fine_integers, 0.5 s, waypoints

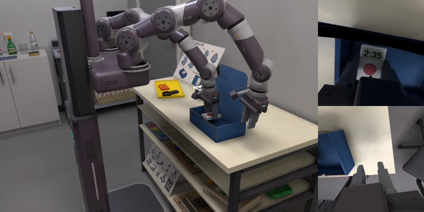R 410 -472 141, 0 21 -98, -5 -98 -21, 30. L 444 -177 48, 13 0 -99, -4 -100 -1, 52. Base. Camera -281 -1216 635, 36 84 -39, 91 -41 -4
41033,-47152,14104,-29244,665,15,3026,44440,-17653,4768,-31293,679,-1998,5205,0,0,0

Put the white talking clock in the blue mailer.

40997,-47119,14133,-29242,664,16,3026,44757,-17606,1929,-31361,671,-2153,4914,-2,-41,-1
